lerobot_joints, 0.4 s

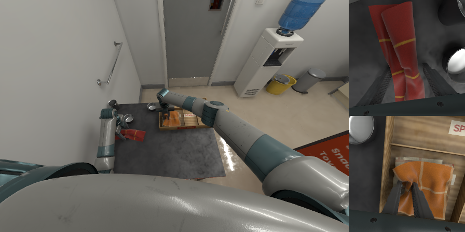R joints 57 -10 -89 46 61 -73 50, 604 133 831, 0 0 -100, 18 -98 0, 24. L joints 1 13 14 101 13 -106 81, 441 419 814, 0 -1 -100, 100 4 0, 78. Torso joints 913. Base. Head 7 57. Camera 125 11 1625, 53 6 -84, 12 -99 0
{"right_j1.pos": 57.2, "right_j2.pos": -10.4, "right_j3.pos": -88.9, "right_j4.pos": 46.0, "right_j5.pos": 61.1, "right_j6.pos": -73.4, "right_j7.pos": 50.1, "right_grip.pos": 19, "left_j1.pos": 1.5, "left_j2.pos": 13.3, "left_j3.pos": 14.3, "left_j4.pos": 101.3, "left_j5.pos": 13.4, "left_j6.pos": -105.6, "left_j7.pos": 81.0, "left_grip.pos": 61, "t1.pos": 913.2, "forward.pos": 0.0, "left.pos": 0.0, "turn_left.pos": 0.0, "pan.pos": 6.9, "tilt.pos": 57.2}

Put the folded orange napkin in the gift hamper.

{"right_j1.pos": 57.1, "right_j2.pos": -11.8, "right_j3.pos": -88.8, "right_j4.pos": 44.2, "right_j5.pos": 61.0, "right_j6.pos": -73.2, "right_j7.pos": 49.7, "right_grip.pos": 26, "left_j1.pos": 2.3, "left_j2.pos": 13.4, "left_j3.pos": 14.0, "left_j4.pos": 100.4, "left_j5.pos": 13.4, "left_j6.pos": -105.5, "left_j7.pos": 80.7, "left_grip.pos": 55, "t1.pos": 913.2, "forward.pos": 0.1, "left.pos": 0.1, "turn_left.pos": 0.0, "pan.pos": 6.9, "tilt.pos": 57.2}
